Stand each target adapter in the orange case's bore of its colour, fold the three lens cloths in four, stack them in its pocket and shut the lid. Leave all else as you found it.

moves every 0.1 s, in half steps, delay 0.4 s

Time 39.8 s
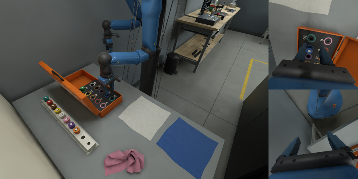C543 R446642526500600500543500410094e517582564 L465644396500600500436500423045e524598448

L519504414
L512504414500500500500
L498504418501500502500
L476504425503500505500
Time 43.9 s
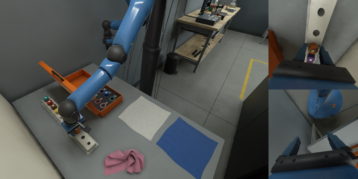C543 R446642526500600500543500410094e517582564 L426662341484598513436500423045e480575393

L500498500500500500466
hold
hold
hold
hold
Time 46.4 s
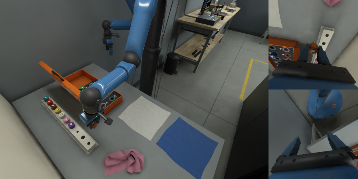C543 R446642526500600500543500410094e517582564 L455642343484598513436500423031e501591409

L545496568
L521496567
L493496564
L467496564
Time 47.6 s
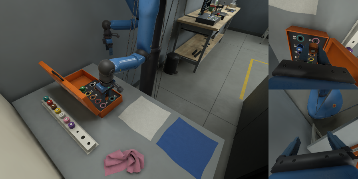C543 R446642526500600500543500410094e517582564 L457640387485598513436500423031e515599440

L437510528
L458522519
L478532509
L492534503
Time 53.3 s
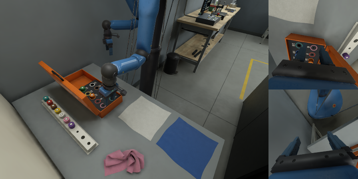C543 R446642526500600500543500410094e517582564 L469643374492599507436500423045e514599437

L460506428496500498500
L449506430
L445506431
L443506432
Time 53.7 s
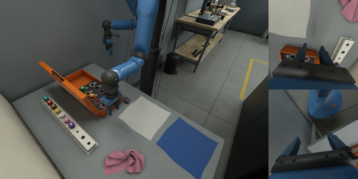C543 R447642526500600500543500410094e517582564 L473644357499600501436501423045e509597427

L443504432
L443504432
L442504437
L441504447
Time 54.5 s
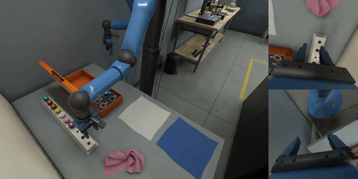C543 R446642526500600500543500410094e517582564 L448647328500600501436500423045e489582396

L432502557
L433504559
L440506554
L450512548
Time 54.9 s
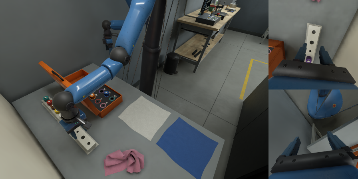C543 R446642526500600500543500410094e517582564 L433648333500600500436500423045e481578396

L466518536
L481524522
L490524511
L496516505
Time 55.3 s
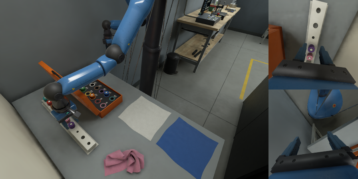C543 R446642526500600500543500410094e517582564 L420650346500600500436500423045e476578401

L499510503
hold
hold
hold
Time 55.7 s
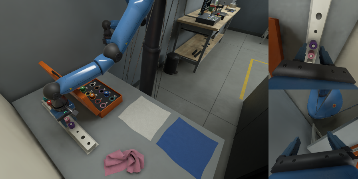C543 R446642526500600500543500410094e517582564 L417655349500600500436500423045e474578402

L500500500
L500502500
L499506498
L500508500
L500510500
L500510500
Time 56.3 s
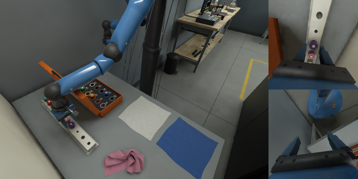C543 R446642526500600500543500410094e517582564 L417655349500600500436500423045e474577402

L500510500
L500510500
L500510500
L500510500
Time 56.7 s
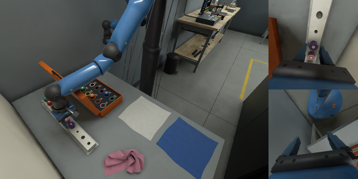C543 R446642526500600500543500410094e517582564 L417657349500600500436500423045e473577401

L500510500
L500508500
L500506500
hold
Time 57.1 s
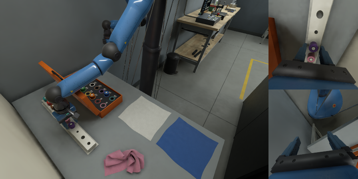C543 R446642526500600500543500410094e517582564 L416660349500600500436500423045e472576400

hold
L500500500499502498460
L500500500499502498460
L500498500500500500460
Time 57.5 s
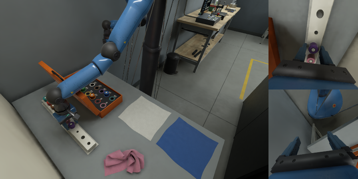C543 R446642526500600500543500410094e517582564 L417662349500600500436500423045e472575400

hold
hold
L500500500500500500468
hold
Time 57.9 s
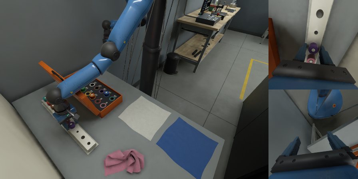C543 R446642526500600500543500410094e517582564 L416662349500600500436500423045e471575400

hold
hold
hold
hold
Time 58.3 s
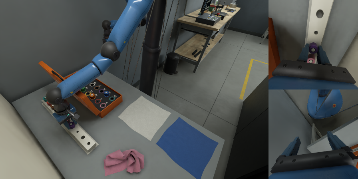C543 R446642526500600500543500410094e517582564 L416662349500600500436500423031e471575400

hold
L500494500
L500486500
L500472500
L502460499
L506448494
L515446486
L530458469
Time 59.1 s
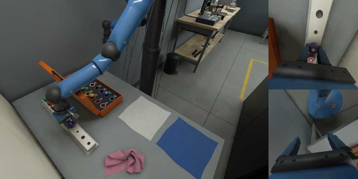C543 R446642526500600500543500410094e517582564 L416658349500600500436500423031e473576401

L546472452
L559484444
L565492442
L567494446
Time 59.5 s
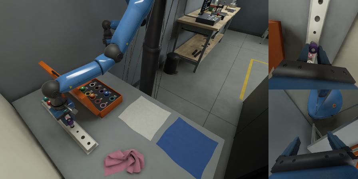C543 R446642526500600500543500410094e517582564 L420648345500600500436500423031e476579401

L567494448
L566494458
L564494474
L562492508
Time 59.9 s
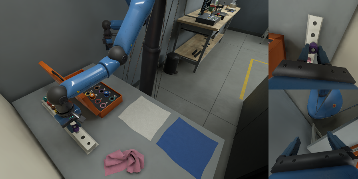C543 R446642526500600500543500410094e517582564 L434646333500600500436500423031e482579396

L559492541
L556492559
L553490566
L553492568
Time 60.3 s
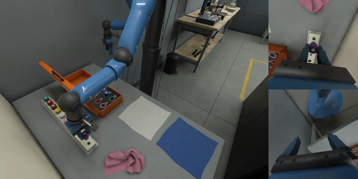C543 R446642526500600500543500410094e517582564 L448644328500600500436500423031e489582396

L554492567
L556492566
L555492565
L553492566
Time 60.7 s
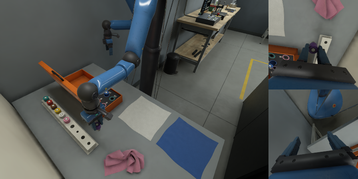C543 R446642526500600500543500410094e517582564 L460643342500600499436499423031e499592411

L548492569
L530492571
L508494573
L486494575
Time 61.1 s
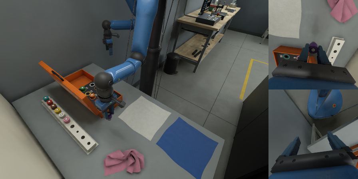C543 R446642526500600500543500410094e517582564 L472641356500600500436500423031e509597426

L471494577
L466494578
L467494580
L466494581
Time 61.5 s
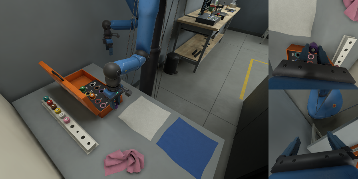C543 R446642526500600500543500410094e517582564 L474639375500600499436500423031e515599439

L464496577
L457498574
L449502570
L443506564
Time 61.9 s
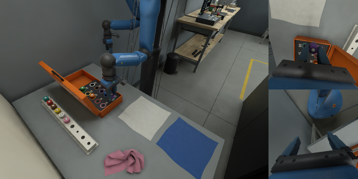C543 R446642526500600500543500410094e517582564 L468638390500600499436500423031e521599446

L440508559
L441510553501498502500
L449514546
L465524531
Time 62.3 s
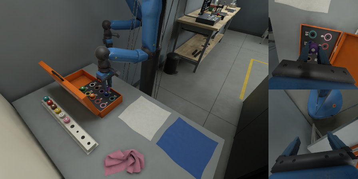C543 R446642526500600500543500410094e517582564 L458638406501600499436500423031e524598446

L482534516
L492536505
L497530502
L500522500
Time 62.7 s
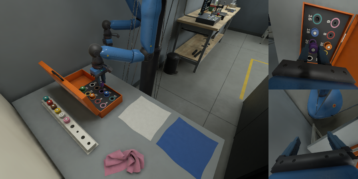C543 R446642526500600500543500410094e517582564 L447642416500600500436500423031e521599443

L500514500
hold
hold
hold
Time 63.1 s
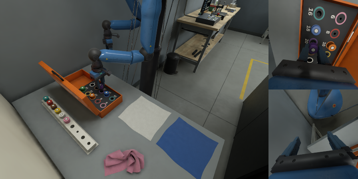C543 R446642526500600500543500410094e517582564 L446649416500600500436500423031e521599443

L502500499
hold
hold
L500502500
L500504500
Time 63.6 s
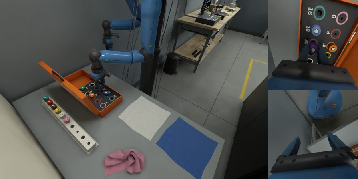C543 R446642526500600500543500410094e517582564 L446650416500600500436500423031e521599443

L501504502
L501504502
L500506500
L500508500
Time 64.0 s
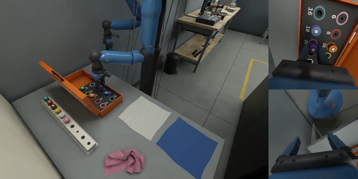C543 R446642526500600500543500410094e517582564 L446651416500600500436500423031e521599443

L500508500
L500508500
L500510500
L500510500
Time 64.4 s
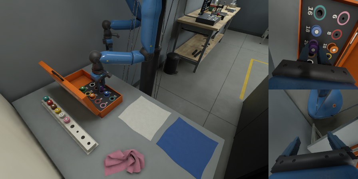C543 R446642526500600500543500410094e517582564 L446652416500600500436500423031e521599443

L500508500
L500510500
L500510500
L500508500
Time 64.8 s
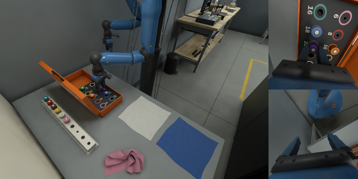C543 R446642526500600500543500410094e517582564 L446654416500600500436500423031e522599443

L500504500
L500502500
hold
hold
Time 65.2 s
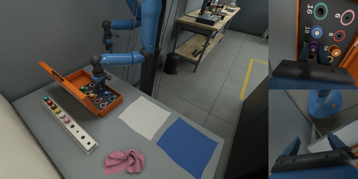C543 R446642526500600500543500410094e517582564 L446657416500600500436500423031e522599443

L500500500500500500514
hold
hold
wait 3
L500496500
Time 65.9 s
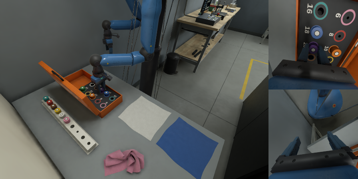C543 R446642526500600500543500410094e517582564 L446657416500600500436500423035e522599443

L502486499
L503472498
L507458493
L519454481
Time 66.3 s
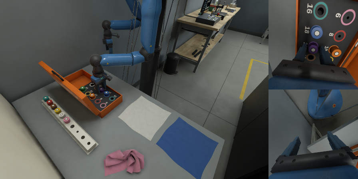C543 R446642526500600500543500410094e517582564 L446657416500600500436500423045e522599443

L534464464
L547474447
L556482439
L558488435
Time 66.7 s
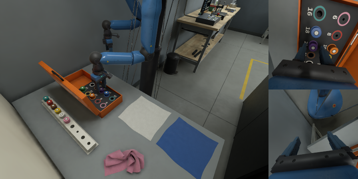C543 R446642526500600500543500410094e517582564 L447650415500600500436500423045e522599444

L558488435
L552490432
L544494427
L538498422
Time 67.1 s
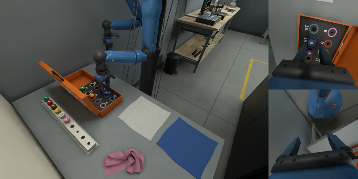C543 R446642526500600500543500410094e517582564 L460644401499600500436500423045e524598447

L530502417
L526504413
L524504414
L516504417
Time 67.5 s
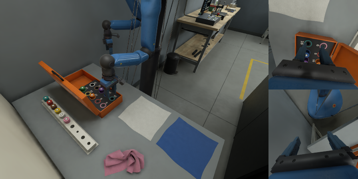C543 R446642526500600500543500410094e517582564 L469643388499600500436500423045e520599446

L501504419499500498500
L483504424
L461504427
L449504430
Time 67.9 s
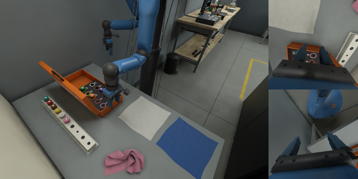C543 R446642526500600500543500410094e517582564 L475644369499600500436500423045e513599436

L443506432
L443506432
L444504434
L444504434
